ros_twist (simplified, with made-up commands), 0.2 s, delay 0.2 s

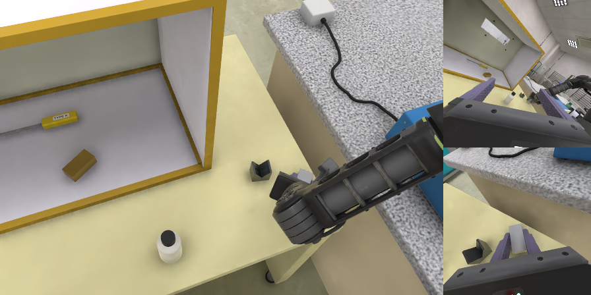R 305 -514 23, 12 -64 -76, -98 -18 0, 32. L 417 87 265, 36 -93 -7, -83 -36 42, 110. Camera 284 -86 771, 25 -45 -86, -82 -57 7

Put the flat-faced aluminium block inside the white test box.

right_twist: {linear: {x: 0.009, y: 0.009, z: 0.038}, angular: {x: 0.00, y: 0.00, z: 0.02}}
right_gripper: {position: 0.000}
left_twist: {linear: {x: 0.000, y: 0.000, z: 0.000}, angular: {x: 0.00, y: 0.00, z: 0.00}}
left_gripper: {position: 0.110}
